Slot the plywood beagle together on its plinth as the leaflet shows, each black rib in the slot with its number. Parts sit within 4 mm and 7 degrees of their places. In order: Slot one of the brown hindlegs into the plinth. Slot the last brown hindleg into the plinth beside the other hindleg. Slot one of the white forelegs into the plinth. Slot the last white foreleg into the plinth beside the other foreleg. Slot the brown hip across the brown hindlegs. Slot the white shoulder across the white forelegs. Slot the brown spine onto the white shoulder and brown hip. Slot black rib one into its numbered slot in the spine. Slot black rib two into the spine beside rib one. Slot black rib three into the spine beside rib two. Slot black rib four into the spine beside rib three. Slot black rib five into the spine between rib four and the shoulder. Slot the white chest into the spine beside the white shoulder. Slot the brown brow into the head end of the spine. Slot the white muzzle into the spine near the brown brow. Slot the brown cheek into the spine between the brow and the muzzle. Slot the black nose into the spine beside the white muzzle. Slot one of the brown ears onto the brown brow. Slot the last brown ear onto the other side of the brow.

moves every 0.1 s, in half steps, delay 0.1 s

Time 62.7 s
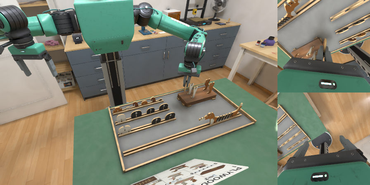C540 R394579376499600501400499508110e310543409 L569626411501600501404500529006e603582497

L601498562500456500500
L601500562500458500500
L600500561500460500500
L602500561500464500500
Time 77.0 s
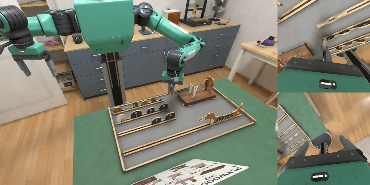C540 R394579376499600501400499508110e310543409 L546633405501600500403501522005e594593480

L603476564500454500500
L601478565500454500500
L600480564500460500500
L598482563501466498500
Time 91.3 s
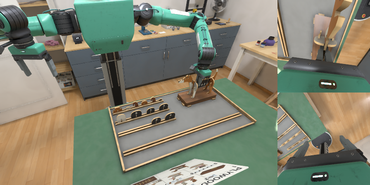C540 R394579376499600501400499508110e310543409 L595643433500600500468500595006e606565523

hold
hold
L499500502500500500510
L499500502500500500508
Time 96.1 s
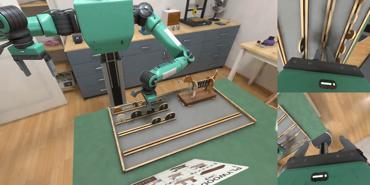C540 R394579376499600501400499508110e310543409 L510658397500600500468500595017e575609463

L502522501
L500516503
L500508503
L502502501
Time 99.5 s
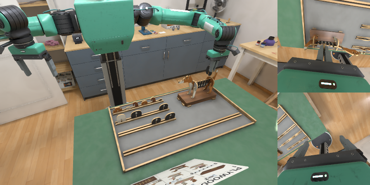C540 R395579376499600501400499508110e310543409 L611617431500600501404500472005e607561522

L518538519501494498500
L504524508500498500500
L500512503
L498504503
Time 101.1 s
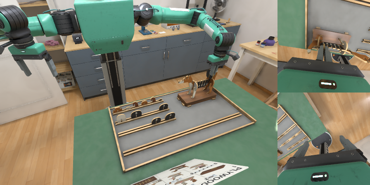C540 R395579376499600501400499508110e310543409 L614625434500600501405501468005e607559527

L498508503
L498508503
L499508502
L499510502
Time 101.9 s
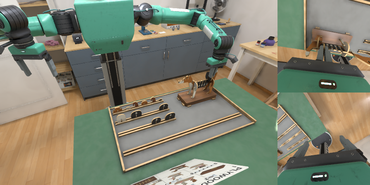C540 R395579376499600501400499508110e310543409 L614629435500600501405500468005e607560526

L499508502
L499508502
L499508502
L499508502
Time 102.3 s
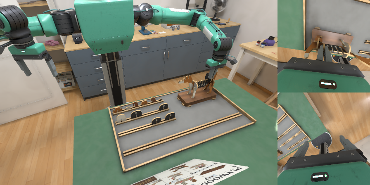C540 R395579376499600501400499508110e310543409 L614632435500600501405501468005e607561526

L499508502
L499506502
L499506502
L499508502
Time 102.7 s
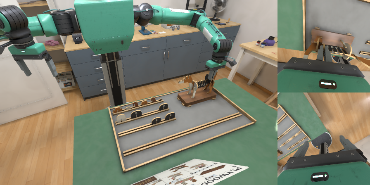C540 R395579376499600501400499508110e310543409 L614634435500600501405501468005e607561526

L499510502
L499508502
L498508503
L498508503
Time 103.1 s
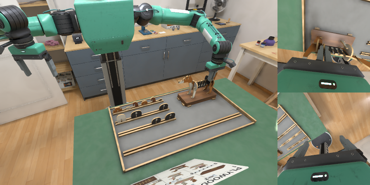C540 R395579376499600501400499508110e310543409 L614636435500600501405500468005e606562526

L499508502
L499508502
L499508502
L499508502
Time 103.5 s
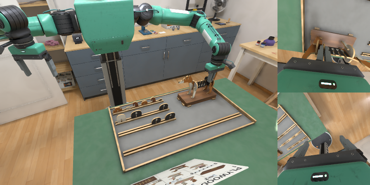C540 R395579376499600501400499508110e310543409 L614638435500600501405501468005e606563526

L499508502
L499508502
hold
L499502502
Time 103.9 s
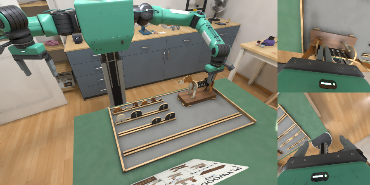C540 R395579376499600501400499508110e310543409 L614640435500600501405501468005e606564525

hold
L498498503
hold
L499498502500500500510
L499498502500500500507
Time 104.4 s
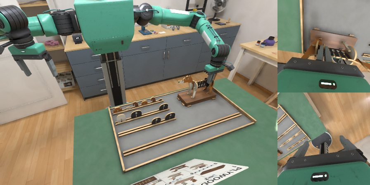C540 R395579376499600501400499508110e310543409 L614640435500600501405501468005e606564525

hold
hold
L499492502
L499478502
L496460502
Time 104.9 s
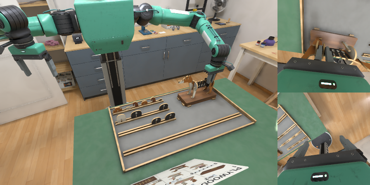C540 R395579376499600501400499508110e310543409 L614640435500600501405501468012e606564525

L490440497500502500500
L476432489500506500505
L450440473500514500500
L425456456500522500500
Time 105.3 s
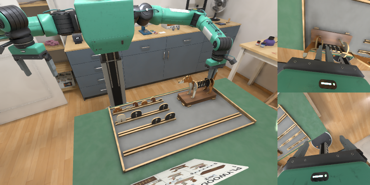C540 R395579376499600501400499508110e310543409 L612629433500600501405501470013e607561526

L407474444500532500500
L398488439500540500500
L393500438500548500500
L393508438500554500500
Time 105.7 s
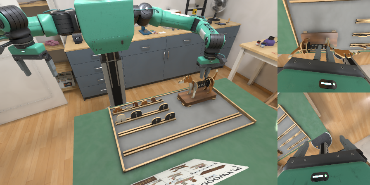C540 R394579376499600501400499508110e310543409 L593622422500600501400501493017e606571514

L395514439500556500500e481550408
L395518439500556500500
L396522438499558502500
L398528439499558502500
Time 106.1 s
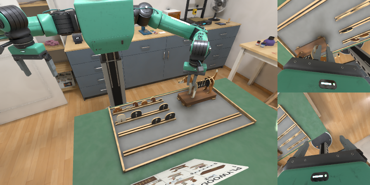C540 R394579376499600501400499508110e310543409 L569625408501600501406501535017e602583494

L399530440498556499500
L399534440498556499500
L401538442499554502500
L402542443499552502500
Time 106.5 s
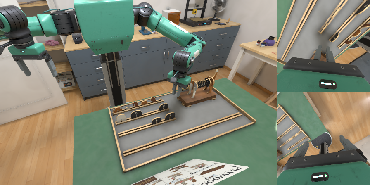C540 R394579376499600501400499508110e310543409 L547632394501600500430501572017e593592473

L405548445498544499500
L411554448498536499500
L424558455499528502500
L442556467499520502500
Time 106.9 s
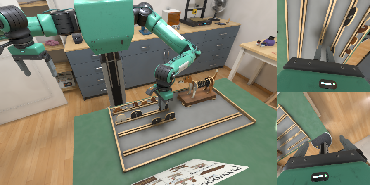C540 R394579376499600501400499508110e310543409 L523645380501600500462500592017e576599454

L468548482499510502500
L489536494
L499522502
L500512503498500499500
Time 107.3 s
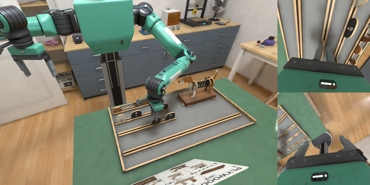C540 R394579376499600501400499508110e310543409 L517654376500600500468500595017e572602451

hold
hold
hold
hold
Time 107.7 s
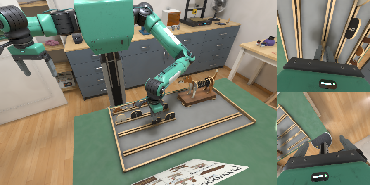C540 R394579376499600501400499508110e310543409 L516656376501600500468501595017e572603452

hold
L503498502
L505498504
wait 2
L503506502
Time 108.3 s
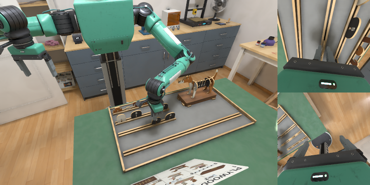C540 R394579376499600501400499508110e310543409 L517656376501600500468501595017e572603452

L503516502
L502524504
L500528503
L500524503
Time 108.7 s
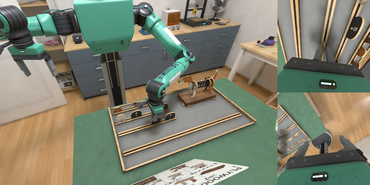C540 R394579376499600501400499508110e310543409 L517659376501600500468501595017e572604453

L502518501
L502508501
hold
hold
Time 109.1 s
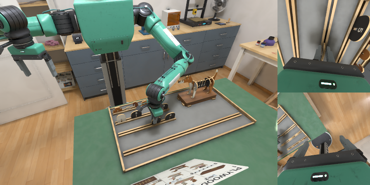C540 R394579376499600501400499508110e310543409 L517663376501600500468501595017e571605453

L500498503500500500483
hold
hold
hold
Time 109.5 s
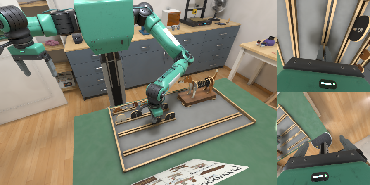C540 R394579376499600501400499508110e310543409 L517663376501600500468501595005e571605453

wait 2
L500482503
L503464502
L512440504500496500500e518474494
L525424507500492500500
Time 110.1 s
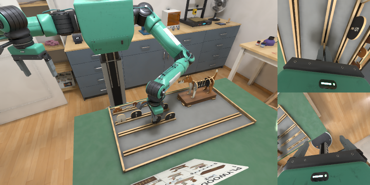C540 R394579376499600501400499508110e310543409 L518658376501600500468501595005e571604453

L548412513500486500500
L571414520502478501500
L587420528502468501500
L594434536500462500500
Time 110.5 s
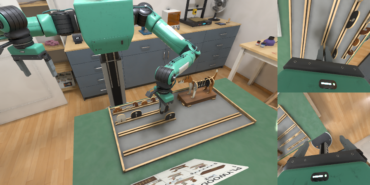C540 R394579376499600501400499508110e310543409 L530640379501600500455501589005e580597455

L600444541500454500500
L602452545502448501500
L603460551500444500500
L602468555501444498500
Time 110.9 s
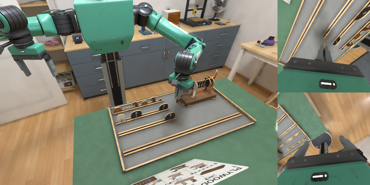C540 R394579376499600501400499508110e310543409 L552628388500600500426500567005e591591468

L600474561500444500500
L600478564500444500500
L597482567502444501500e532464582
L596484571502444501500
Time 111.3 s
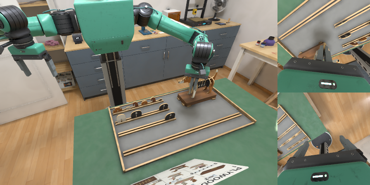C540 R394579376499600501400499508110e310543409 L577622403500600500403500524005e602583491

L594488575501446498500
L592492578501448498500
L586496581500454500500
L579498583500462500500
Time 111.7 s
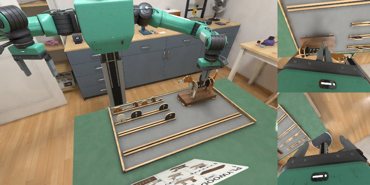C540 R394579376499600501400499508110e310543409 L595621417500600501401500489005e605575507

L564500574500472500500
L547502560500480500500
L527510540501488498500
L512516520
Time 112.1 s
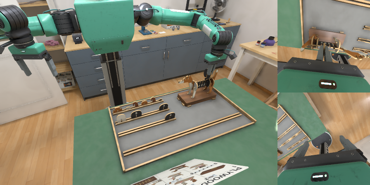C540 R395579376499600501400499508110e310543409 L609622432500600501405500469005e607562524

L502514507
L500510503500500500500
hold
hold
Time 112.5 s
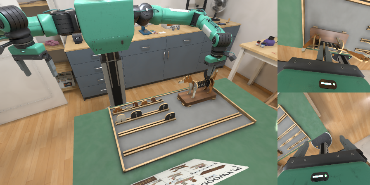C540 R395579376499600501400499508110e310543409 L610625433500600501405501468005e607561526

hold
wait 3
L496498502
L494498501
hold
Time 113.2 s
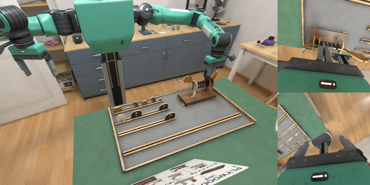C540 R395579376499600501400499508110e310543409 L609625433500600501405501468005e607561526

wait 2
L499500502
L498506503
L498510503
L498510503
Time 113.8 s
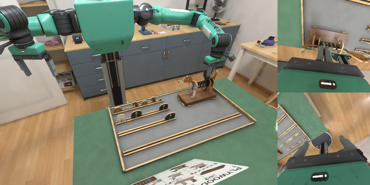C540 R395579376499600501400499508110e310543409 L609626433500600501405501468005e607561526

L499508502500498500500
L500508503
L499508502
L499508502
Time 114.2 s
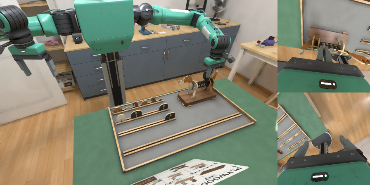C540 R395579376499600501400499508110e310543409 L609628433500600501405501467005e607562525

L499508502
L499508502
L499508502
L499508502
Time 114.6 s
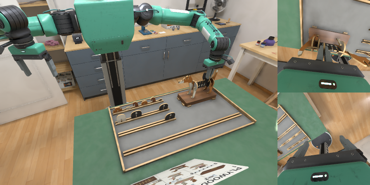C540 R395579376499600501400499508110e310543409 L609630433500600501405501467005e606563525

L499508502
L498508503
L498508503
L499508502
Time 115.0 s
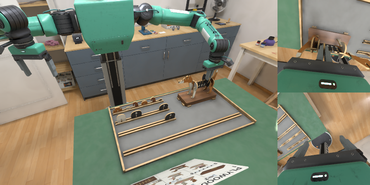C540 R395579376499600501400499508110e310543409 L609633433500600501405501467005e606563525

L499510502
L499510502
L499508502
L499508502
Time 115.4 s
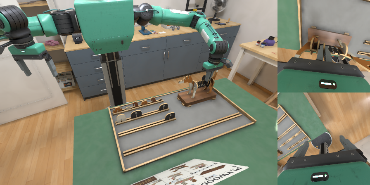C540 R395579376499600501400499508110e310543409 L609635433500600501405501467005e606564525

L498508503
L498508503
L499508502
L500508500
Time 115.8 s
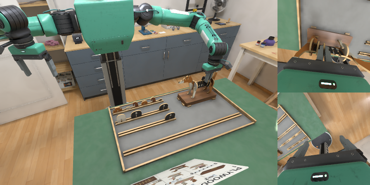C540 R395579376499600501400499508110e310543409 L609638434500600501405501467005e606565525

L499508502
L499508502
L499508502
L499508502
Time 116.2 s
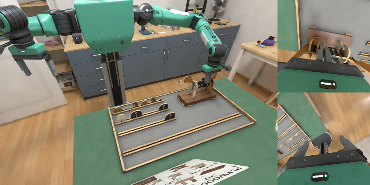C540 R395579376499600501400499508110e310543409 L609640433500600501405501467005e606566524

L499504502
hold
hold
L499500502500500500510
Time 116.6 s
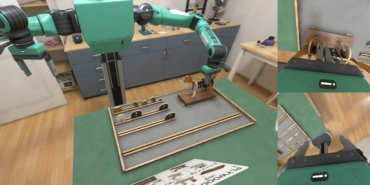C540 R394579376499600501400499508110e310543409 L609641433500600501405501467005e606566524

L499500502500500500507
hold
hold
L498490503
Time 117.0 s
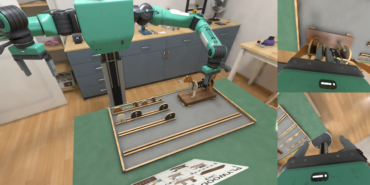C540 R395579376499600501400499508110e310543409 L609641433500600502405501467012e606567524

L498478503
L499466502
L497460500500502500500
L491462493500508500500
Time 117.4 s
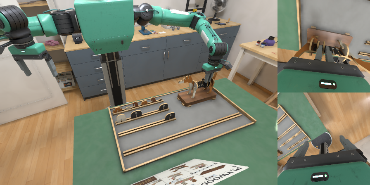C540 R395579376499600501400499508110e310543409 L609636433500600501405501468012e606565525

L476472476500516500500
L455484457500528500500
L434490442500544500500e498546442
L416496438500554500505
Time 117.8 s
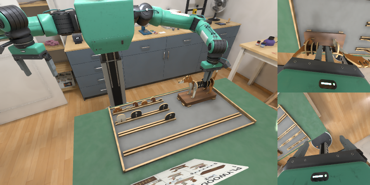C540 R395579376499600501400499508110e310543409 L602631426500600501401500484012e606569520

L403500439498556499500
L397504444498556499500
L395504449500558500500
L394508457499558502500
